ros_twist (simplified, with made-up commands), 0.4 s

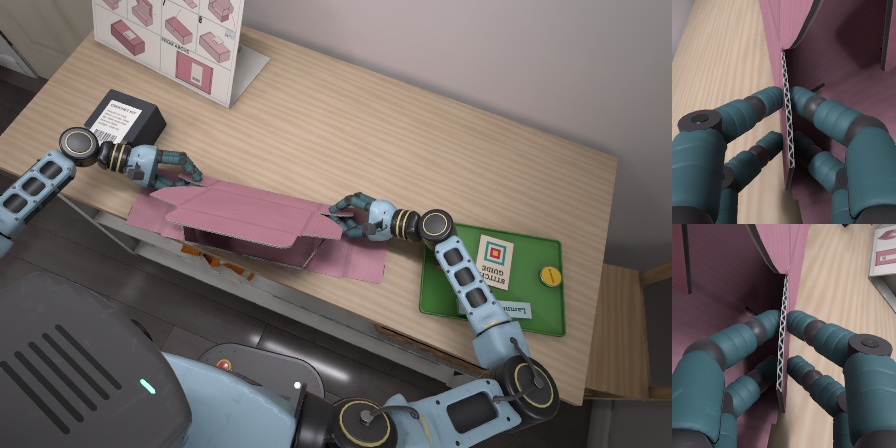R 490 -139 42, 15 89 -43, 77 17 61, 0, tips 19 -7 131, 19 8 131, -19 8 131, -19 -7 131. L 491 187 42, 15 -89 -43, -77 16 -62, 0, tips 18 8 131, 19 -7 131, -19 -7 131, -19 9 131. Base. Camera 123 -167 862, 38 3 -92, 22 -97 6

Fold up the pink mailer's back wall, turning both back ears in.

right_twist: {linear: {x: 0.017, y: -0.003, z: 0.007}, angular: {x: 0.18, y: 0.40, z: -0.54}}
right_gripper: {position: 0.000}
right_thumb: {thumb_x: -0.001, thumb_y: -0.001, thumb_z: 0.003}
right_index: {index_x: 0.000, index_y: 0.003, index_z: 0.001}
right_middle: {middle_x: 0.000, middle_y: 0.000, middle_z: 0.000}
right_ring: {ring_x: 0.000, ring_y: -0.003, ring_z: 0.000}
left_twist: {linear: {x: 0.018, y: 0.001, z: 0.007}, angular: {x: -0.19, y: 0.41, z: 0.56}}
left_gripper: {position: 0.000}
left_thumb: {thumb_x: 0.000, thumb_y: 0.000, thumb_z: 0.000}
left_index: {index_x: 0.000, index_y: -0.003, index_z: 0.001}
left_middle: {middle_x: 0.000, middle_y: -0.001, middle_z: 0.002}
left_ring: {ring_x: 0.000, ring_y: 0.000, ring_z: 0.000}
cmd_vel: {linear: {x: 0.000, y: 0.000}, angular: {z: 0.000}}
